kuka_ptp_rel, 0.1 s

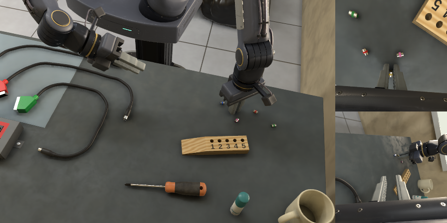R joints -17 61 26 77 22 47 14, 425 237 143, -31 77 -55, 9 61 79, 19. L joints 35 26 -13 101 -12 40 15, 344 508 13, 0 0 -100, 79 -61 0, 8. Torso joints 466. Camera 924 528 779, -52 -21 -83, -41 91 3

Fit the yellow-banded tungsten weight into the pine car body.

R: PTP_REL {A1 0.26, A2 0.55, A3 0.50, A4 -0.17, A5 0.08, A6 -0.03, A7 -0.85}
L: PTP_REL {A1 -0.47, A2 -1.00, A3 -0.09, A4 0.17, A5 -0.14, A6 0.89, A7 0.22}
L: GRIP(0.0)
